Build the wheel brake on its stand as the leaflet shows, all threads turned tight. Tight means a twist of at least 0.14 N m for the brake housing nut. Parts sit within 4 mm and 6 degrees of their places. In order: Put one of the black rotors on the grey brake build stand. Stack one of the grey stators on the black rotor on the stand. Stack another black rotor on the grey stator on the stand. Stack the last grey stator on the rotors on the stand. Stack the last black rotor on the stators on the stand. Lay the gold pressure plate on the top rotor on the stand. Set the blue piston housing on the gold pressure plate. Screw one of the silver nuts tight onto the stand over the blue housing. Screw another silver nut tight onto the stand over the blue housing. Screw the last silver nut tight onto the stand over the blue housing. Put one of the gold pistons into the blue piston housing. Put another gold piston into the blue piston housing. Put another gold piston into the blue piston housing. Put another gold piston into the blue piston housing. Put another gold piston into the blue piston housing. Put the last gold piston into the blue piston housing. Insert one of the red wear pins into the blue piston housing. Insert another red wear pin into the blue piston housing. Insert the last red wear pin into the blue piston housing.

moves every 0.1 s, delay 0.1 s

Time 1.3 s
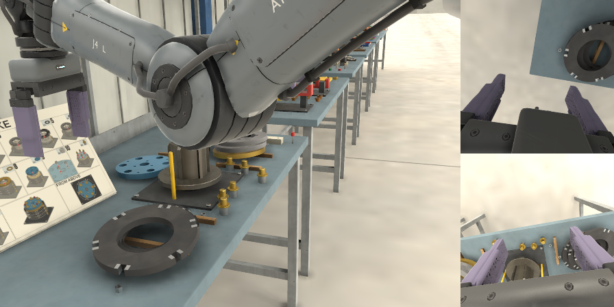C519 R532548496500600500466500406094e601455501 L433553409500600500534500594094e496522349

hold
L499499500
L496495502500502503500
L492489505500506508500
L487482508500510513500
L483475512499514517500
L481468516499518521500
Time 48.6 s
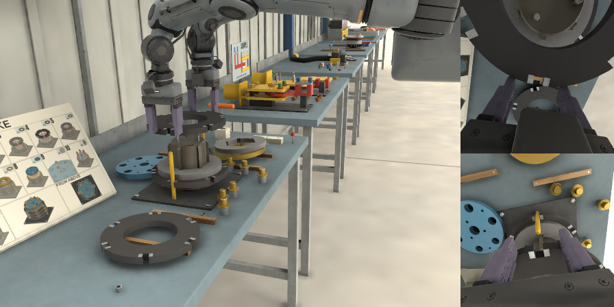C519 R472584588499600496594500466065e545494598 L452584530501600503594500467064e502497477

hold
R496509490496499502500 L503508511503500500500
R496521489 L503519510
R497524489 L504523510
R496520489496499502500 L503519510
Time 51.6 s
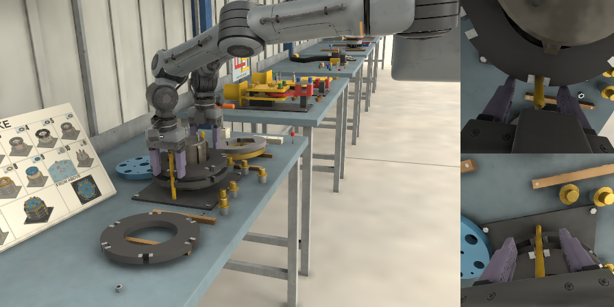C519 R472613588497600493594501467064e544514594 L452613530501600504594500467064e504516483

R501473501499502500500 L497479486501502499500
R501464491499505500500 L496474479501505499500
R503461481500507500500e503471507 L495471470501508500500
R505466468500507499500 L494468466501509500500
R506474458500507499500 L494468465501509499500
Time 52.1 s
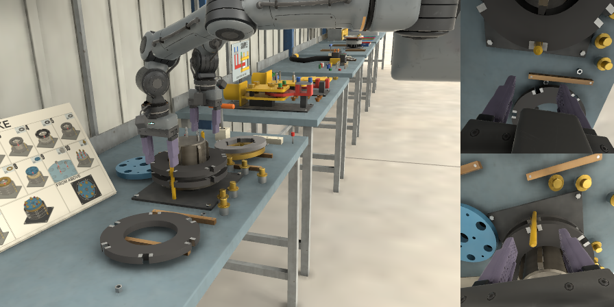C519 R473595581496600493591501458064e546501600 L449598517502600506590501456064e499504465

R507481453500507499500 L494469465500509499500e500473472
R508483452500507499500 L495470468500509499500e502474474
R508484452500507500500 L496476475500507499500
R506484454501507500500 L497483482500505500500
R506488464501505499500 L499492491500503500500
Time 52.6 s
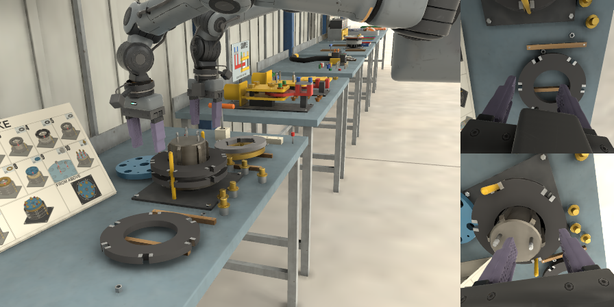C519 R476586557495600494585501447064e544498594 L446584502504600506583500444064e499494454

R504492473500503499500
R502496487500502500500 L500500501
R501498496
hold
hold
hold
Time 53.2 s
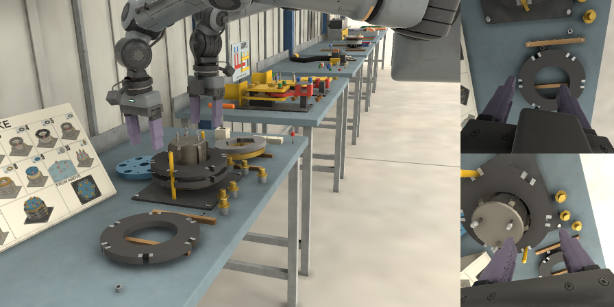C519 R477583547496600495582501443064e542496587 L445583501504600506582500443064e499493452

B501494496
B503483489
B504471481
B503461474
B502452468
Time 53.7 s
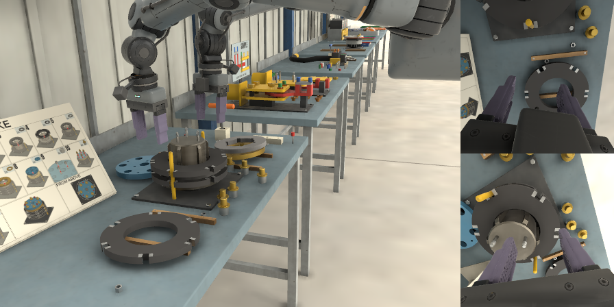C519 R482582565495600495579501439064e549496602 L448583521504600506579500439064e499493469

B503444464
B505439461
R500500502 B506438459
B507438459
B508440461
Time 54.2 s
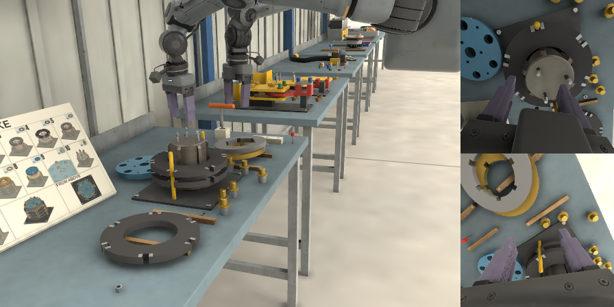C519 R503583617495600496569501428064e574496643 L462583578505600505569500427064e504493519

B508445464
B507452468
B505460473
B504470480
B503482488
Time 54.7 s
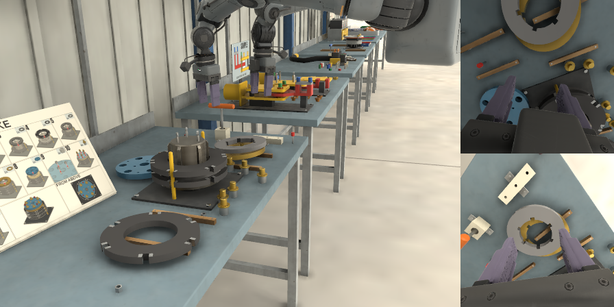C519 R523583654494600496560500420064e597496671 L478583620506600504560500420064e513493557

B501493495
hold
hold
hold
hold
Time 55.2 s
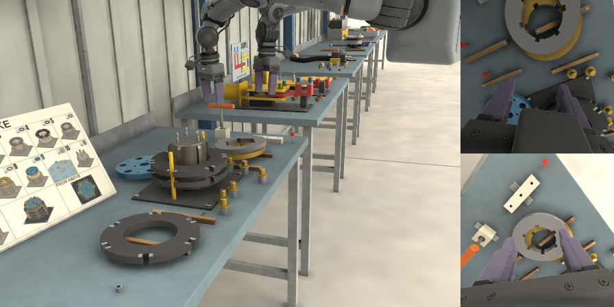C519 R524583656494600496560500420064e598496673 L479583622505600504559500420064e513493559

hold
hold
R499512500499500499500e498502497 L499513501499500499500
R498526501499500498500e494507491 L498527502499500498500
R498537502499500497500 L498539502499500497500
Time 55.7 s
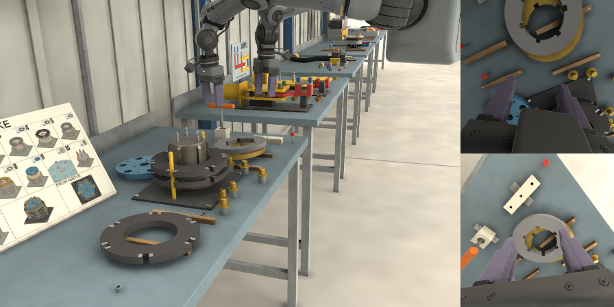C519 R524587656495600495559499420064e598497672 L478587623507600503559499420064e514494561

R498543502498500497500 L497546502498500497500
R497546502497501497500 L497548502498500497500
R498545503498501497500 L498547503498500497500
R498537501499500498500 L497539501498501498500
R498526501499500499500 L498528502499501499500
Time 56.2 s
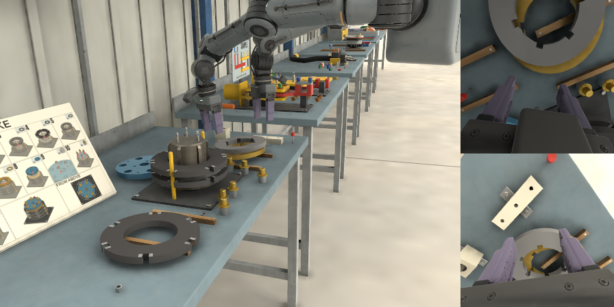C519 R522612657502600491559492419064e591515660 L477614624513599499558491419064e522517578

R498513501 L498514502
R499504501
hold
hold
R499511499 L501511500
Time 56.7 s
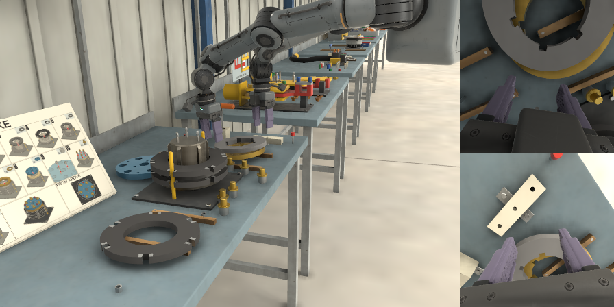C519 R522615658502600491558491419064e591518658 L477617625513599499558491419064e524521580

R499521498500500499500 L502521499
R502524496 L503525498
R500521497 L502521500
R497514498 L504513503
R494505495 L506504505500500500500
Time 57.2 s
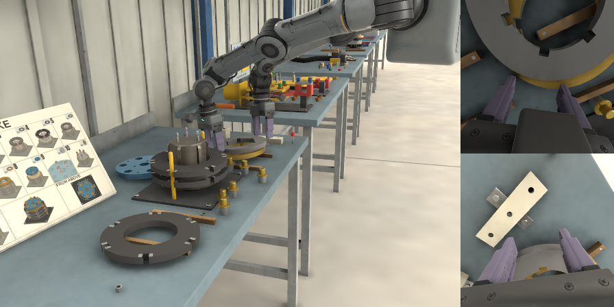C519 R522626657503599490558491419064e589527650 L478627624513599499558491419064e528529582

R492501494e499503489 L506500505
R492500495 L507499506
R492498495 L508500507
hold
hold
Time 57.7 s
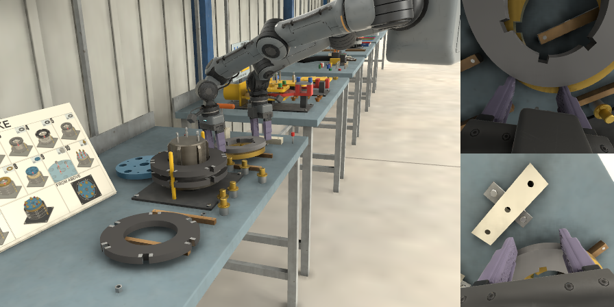C519 R520627656505600492559490420064e589530644 L479628625511599498559491420065e528529583

L509500507
hold
R493497495 L509499507
R492489495e499488507 L509491507
R492480497499500503500 L508482508502500497500
R491472501499499504500 L509474511502499497500
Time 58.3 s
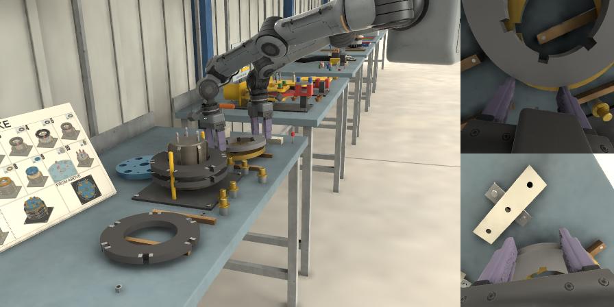C519 R521624656505600492559491420064e588528645 L479625625511599497560491420065e528528583

R493468505498498504500 L512468513502498498500
R495461509498496504500 L516461516503496499500
R496454513499494504500 L518454519503495499500
R496452517499494505500 L519451522503494499500
R498454520499494505500 L521454526504494499500
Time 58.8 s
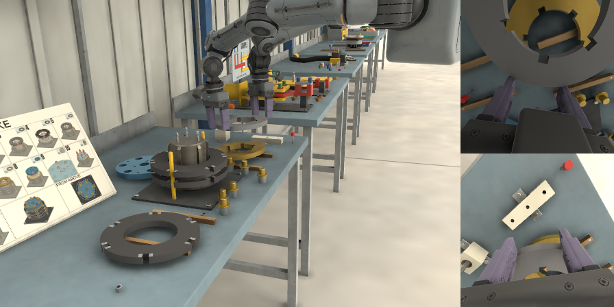C519 R522605664503600494566494425064e590511659 L483605630508600499566494426065e520512575

R502460526499493505500 L524460533504494499500
R503466531498493505500 L526466538504494500500e508480513
R505472535498494504500 L527472544504494500500e512480519
R505478535498494504500 L526477545504495500500e517485524
R505484526498495504500e514487517 L524483537503496499500
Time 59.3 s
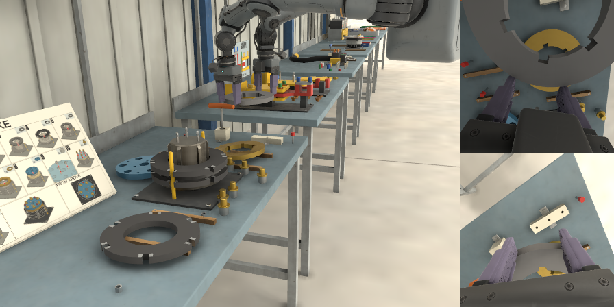C519 R528587686498600496576499435064e600495676 L494587647503600503577499436065e524499580

R502486517498496503500e510489512 L519485530503498499500
R496492505498498503500e505498507 L511491520
R495496496 L508497511503500498500
hold
L506498508
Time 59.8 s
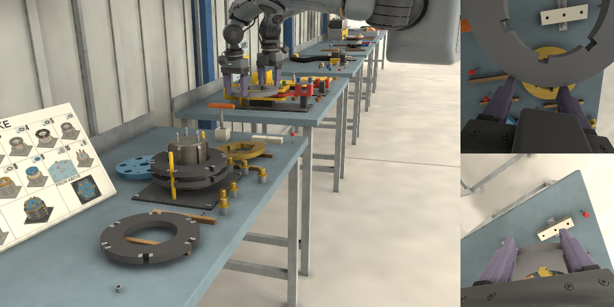C519 R530584693497600497578500438064e603492679 L498584652502600503579500438065e527498585

hold
hold
hold
B500503502
B498511507
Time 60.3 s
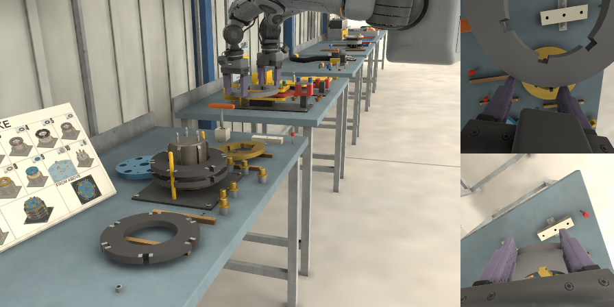C519 R530583693497600497578500438064e602492678 L497584652503600503579500438065e527498584

B496523515
B494535523
B493544529
B491551534
B488557538
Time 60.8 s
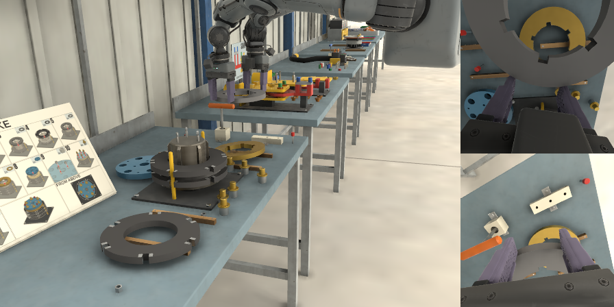C519 R509583664498600497584500445064e583492656 L481583621502600504584500446065e517498556

B486560540
B487561541
B488560541
B490557538
B491551534
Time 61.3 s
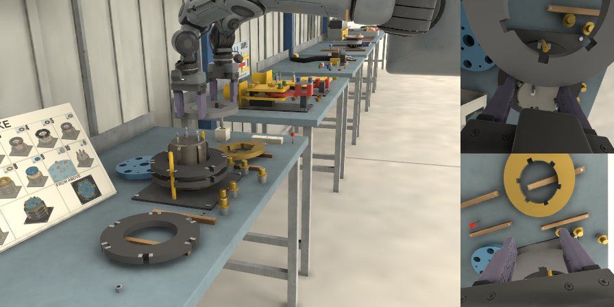C519 R485583616498600496591500457064e561492623 L463583569501600504591500458065e508498515

B493544529
B495534523
B496523515
R497497494 B498511507
hold
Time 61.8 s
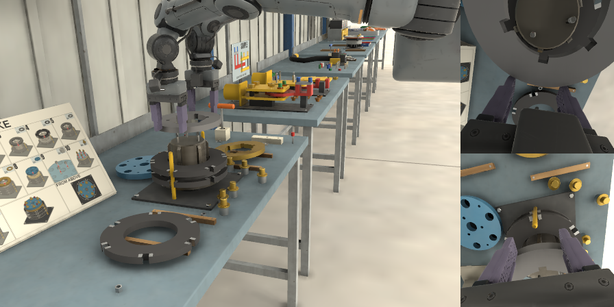C519 R472584583499600496594500466064e546492594 L454584535501600504594500467065e504498481

hold
hold
hold
hold
hold
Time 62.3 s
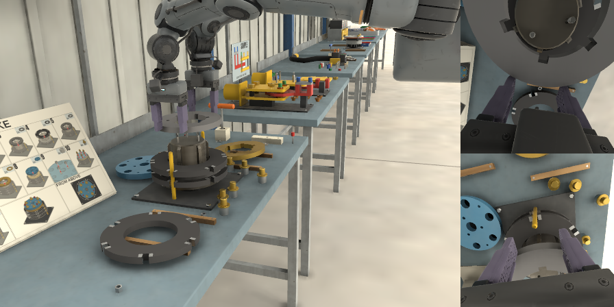C519 R472584585499600496594500466064e546492594 L455584536501600504594500467065e504498482

R496499491 L503499510
R494507489497499502500 L502507508
R493516487496498502500 L501515506502500499500
R494519488 L502519506502500499500
R495518490 L503518508
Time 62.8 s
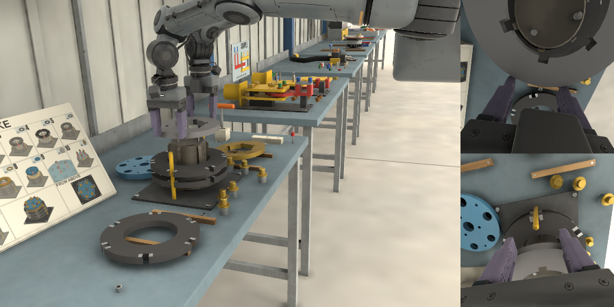C519 R471590584498600495594500467065e545497593 L454590535501600503595500468065e504501482

R495514490 L503515509
R496510490 L503511509
R497507490 L503508510
R497505490e501509500 L503506510
R497505490 L503506509
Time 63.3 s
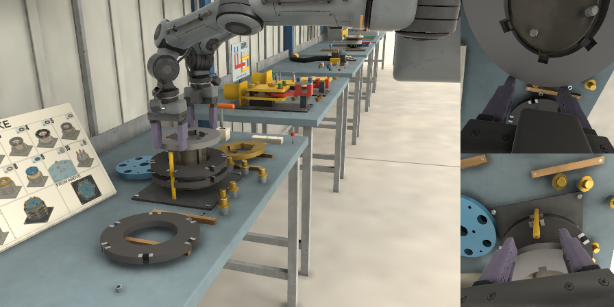C519 R471596584498600495594500467065e544501592 L454596535501600503595500468065e504505483

R497505490 L504505510
hold
L503499510
hold
hold
R496509490 L503509509503500499500
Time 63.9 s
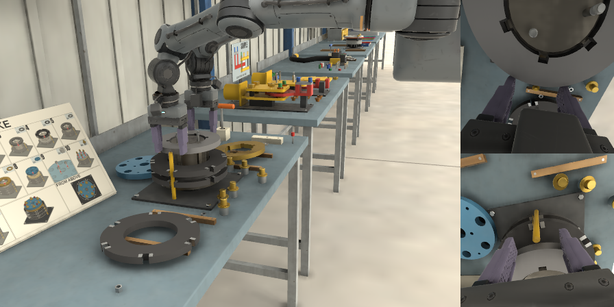C519 R471599584498600495594500467065e544504592 L454598535501600503595500468065e505507484

R496519490 L503519509
R498521490 L504521509
R497517490 L503517509
R496512490 L503512509
R496508490 L503508509
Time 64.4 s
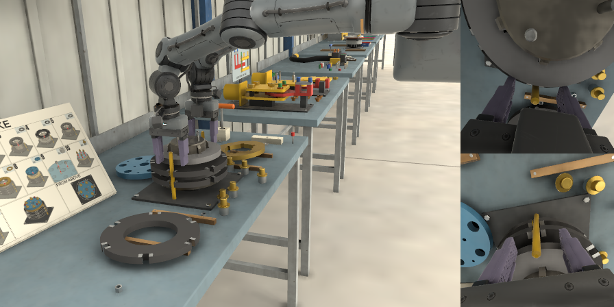C519 R471608584498600495594500467065e543510589 L454607535501600503595500468065e506513486

hold
hold
hold
R500499497 L501498502
R502497504 L500494496
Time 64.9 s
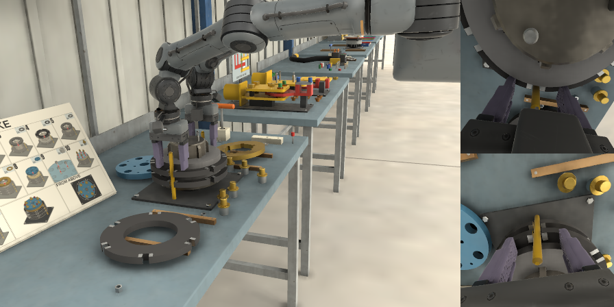C519 R471610584498600495595500467064e543512590 L454609535501600503595500468065e506514485

R503489510498498501500 L502482497502499500500
R505481516499497501500 L507471502501496500500
R509478526499494500500 L515463512501494500500
R514478536500491499500 L522460517500491499500
R517478540500490500500 L528462522500490499500e500474496
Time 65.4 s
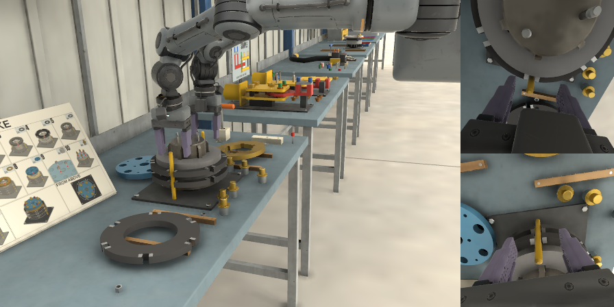C519 R473603591497600492596501473064e546505599 L457598536500600506596501473064e503506478

R517478541500490500500e516484531 L533468526500490500500e503473502
R517478541500490499500e515490527 L538479529500490499500e505478508
R516478540501490499500 L541490532500490499500e506486513
R515479540501490500500 L541496532501490499500e506494517
R515479538500490500500 L540499531501491499500
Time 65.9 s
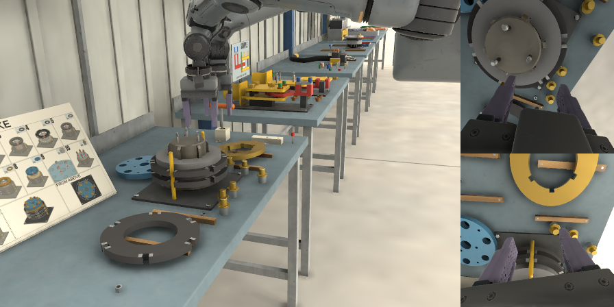C519 R484589615499600493600501494064e557494617 L479583552500600506600501494064e505494482

R512483530500492499500e511492513 L533500525500492500500e506500515
R508489520500495500500e506499508 L524500518500494500500e506495513
R504495509500498500500e503501504 L511500509e504494508
L503500502
L500500500
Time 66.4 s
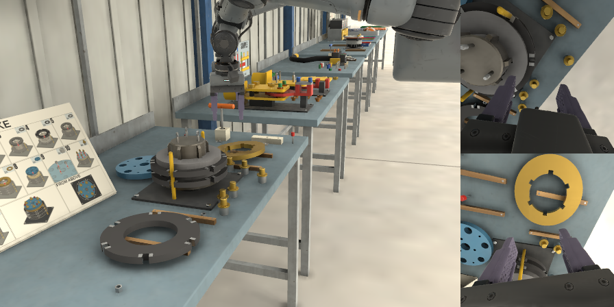C519 R490583627500600493600500505064e561492621 L493583562499600507600501505064e508493487

hold
hold
hold
B501501503
B502506513
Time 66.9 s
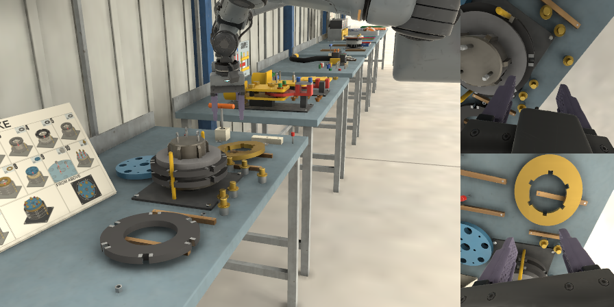C519 R489583627500600493600500505064e561492621 L493583562499600507600500505064e508493487

R499500500 B503513526
B505519540
B506525551
B505530560
B504533567
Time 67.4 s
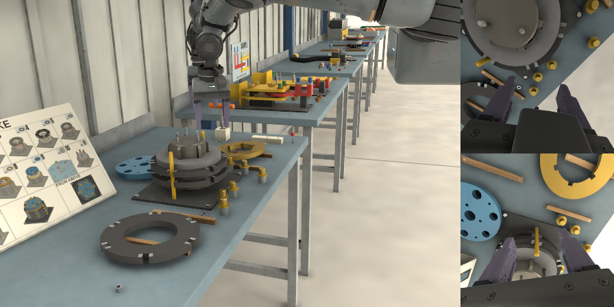C519 R468583600501600493598500518064e543492607 L480583536498600507598500519064e506493468

B505535571
B507536572
B508535571
B508532567
B507528559
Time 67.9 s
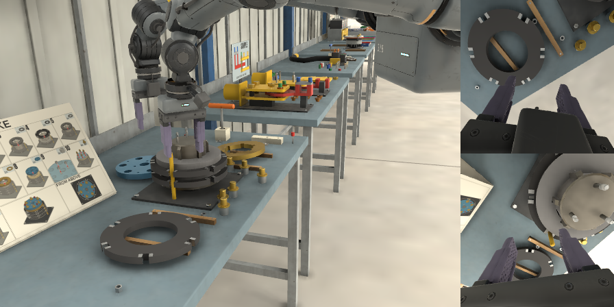C519 R439583539503600493590500545064e510492567 L469583480496600506589500545064e512493423

B506524550
B505519538
B504512526
B502505512
hold
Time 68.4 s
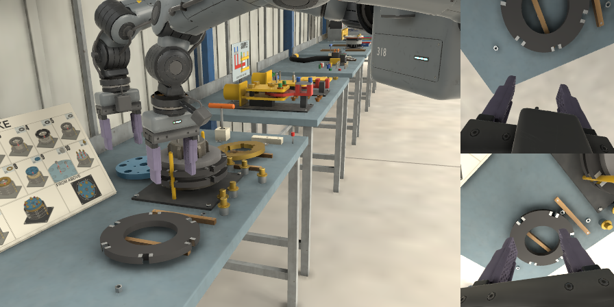C519 R431583501504600494582500558064e494492536 L469583448496600506581500558064e522493394

hold
hold
hold
hold
hold
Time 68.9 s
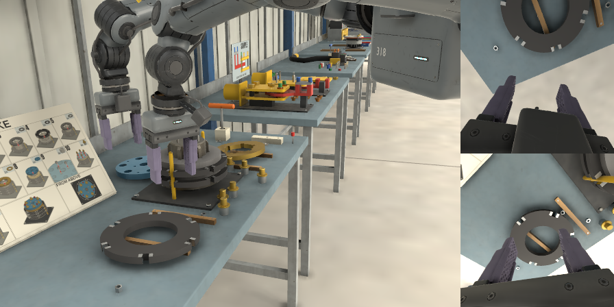C519 R431583503504600494582500558064e494492537 L469583449496600506581500558064e521493395

R500514500 L500514500
R499530500499500500500 L499528500499500500500
R500542501 L500540501
R498548501 L498547501
R498551500499500501500 L498550501499500500500
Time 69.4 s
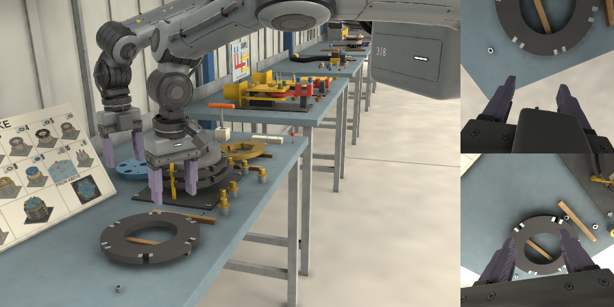C519 R430597503504600493582501558064e493499536 L468597449496600505581501558064e520499397

R498550500 L499548500498500501500
R498541502499500500500 L499539501e498523512
R499530500499500500500 L499529500e499515510
R499516500 L498515500
hold
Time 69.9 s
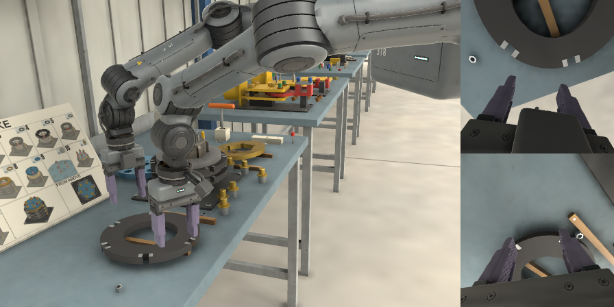C519 R430620503504600491582502558064e493517529 L468618450495600503581502558064e520514404

hold
L500499500
R500502499 L500501500
R500511499 L499511501
R500520499 L499521502
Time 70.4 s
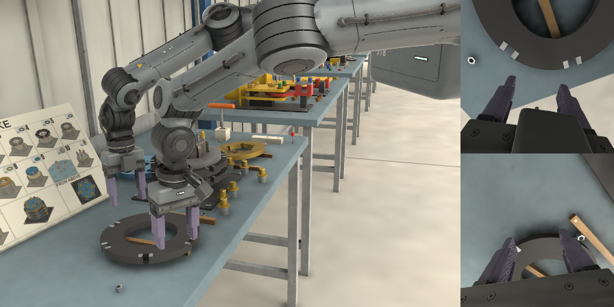C519 R429620503503600491582502558064e493517529 L467619450495600503581502558064e520514404

R501523499 L500524501
R501521498 L499521500
R502512496 L497512503
R504503493 L495504507
R505500493 L493500508
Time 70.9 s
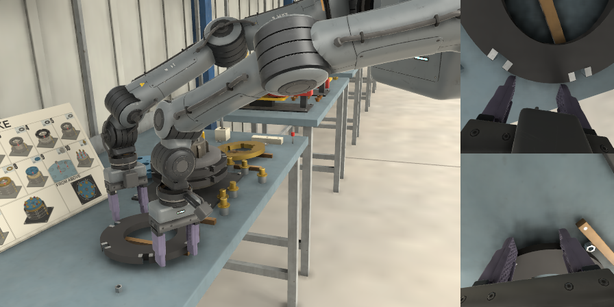C519 R430630501503600492582502558064e494525524 L466629451495600503581502558064e521523411

R506500492 L493500508
L494500509
R506500490
hold
hold
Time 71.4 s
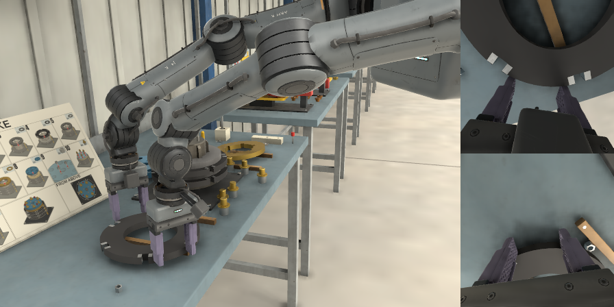C519 R430630502502600494582502557064e494524525 L466629451497600501582502558065e522524414

R506492490 L495491509
R506483490 L494482509
R504474490 L490472508503500503500
R504469489497501498500 L488466506503502503500
R504461488497502498500 L486459503503503502500
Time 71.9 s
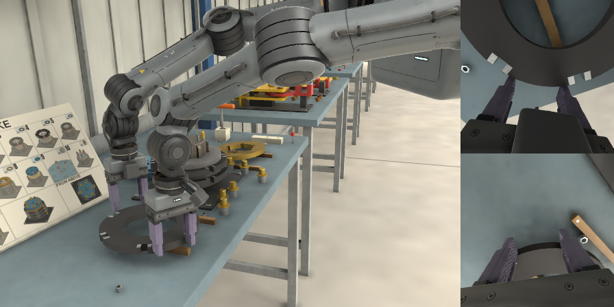C519 R430620502501600494583502556064e493517530 L465620451497600501583502556065e520517411

R503454488497502497500 L486453503504503502500e498468489
R501451488498503497500 L483450503505503502500
R501451487498503498500 L483450501504504502500
R500452486497503498500 L482451501504504502500
R499454486497503497500 L482453502504503502500
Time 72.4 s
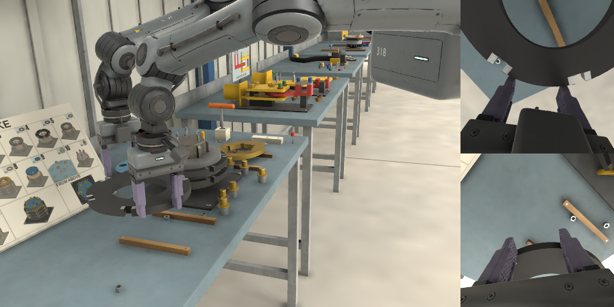C519 R429598501501600496587501550064e492505533 L460598448498600502586501550065e520504408

R499462486497502498500 L484461503504502502500
R500472486497501498500 L487471504504502502500
R503485488 L491483507
hold
hold
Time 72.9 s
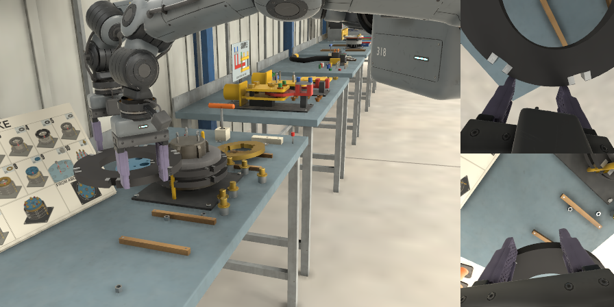C519 R427583500501600496589500546064e493497530 L455584445499600503588500547065e520496409

hold
hold
B499499498
B496491490
B491478476
B486465461
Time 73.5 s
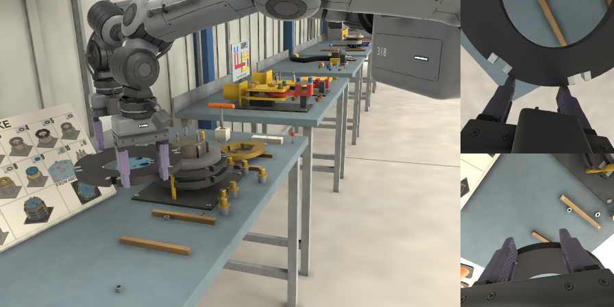C519 R428584505501600496590501544064e496497538 L455584450499600502589500545065e519496417

R505497496 B481456449
B477451443
B477450442
B479454447
B483462456
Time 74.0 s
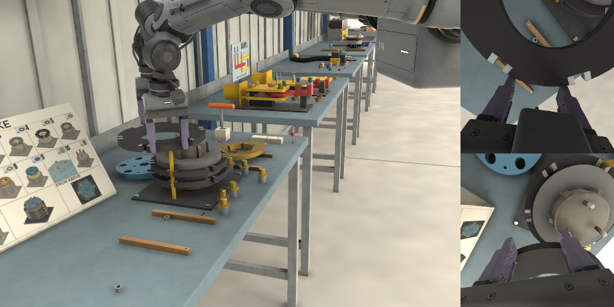C519 R444583561501600496596500527065e514497578 L461584502499600503596500528065e517496454

B488474470
B495488486
hold
hold
hold
